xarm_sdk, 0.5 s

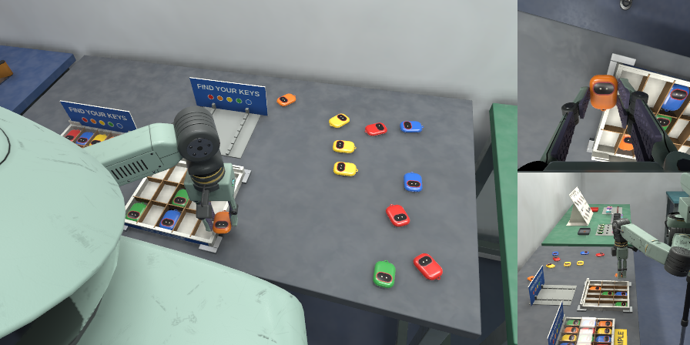R 518 72 61, 0 0 -100, -23 97 0, 39. Base. Camera 117 -201 736, 60 26 -75, 30 -95 -9
arm.set_servo_cartesian([517.8, 72.3, 60.7, -179.7, 0.0, -166.8])
arm.set_gripper_position(277)
base.move(0.0, 0.0, 0.0)

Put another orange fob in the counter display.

arm.set_servo_cartesian([511.6, 114.6, 40.0, -180.1, -0.1, -181.5])
arm.set_gripper_position(236)
base.move(0.0, 0.1, 0.0)
